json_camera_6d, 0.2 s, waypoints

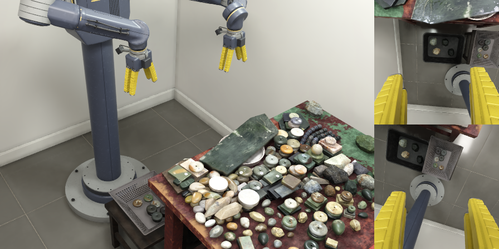R -181 -151 1663, -1 74 67, -65 50 -57, 96. L 204 -264 1883, 3 80 60, -68 46 -58, 102. Camera 1963, 5 -79 -61
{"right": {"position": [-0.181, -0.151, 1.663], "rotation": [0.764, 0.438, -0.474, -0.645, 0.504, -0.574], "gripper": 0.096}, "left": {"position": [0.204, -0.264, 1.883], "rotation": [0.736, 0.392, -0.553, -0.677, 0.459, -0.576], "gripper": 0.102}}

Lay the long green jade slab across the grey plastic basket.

{"right": {"position": [-0.158, -0.157, 1.696], "rotation": [0.813, 0.416, -0.407, -0.579, 0.642, -0.501], "gripper": 0.056}, "left": {"position": [0.233, -0.241, 1.899], "rotation": [0.726, 0.304, -0.617, -0.670, 0.516, -0.534], "gripper": 0.062}}
